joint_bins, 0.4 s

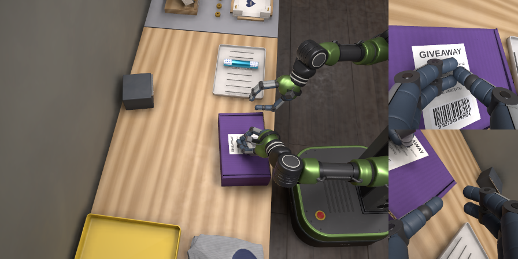R joints -15 -14 122 19 -78 28, 520 -76 151, 88 16 -44, 46 -49 74, 25, tips 0 -21 145, 12 20 147, -12 20 147. L joints -1 1 95 70 -78 60, 572 49 100, 55 -46 -70, -29 -89 35, 0, tips 0 8 145, 12 -4 146, -12 -2 145. Torso joints 663. Base. Camera 717 606 1186, 1 -49 -87, -100 2 -3

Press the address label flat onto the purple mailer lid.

147 132 127 151 119 129 57 128 126 128 128 130 128 128 129 128 128 116 149 126 125 137 0 128 121 125 128 132 125 128 134 125 128 128 128 128
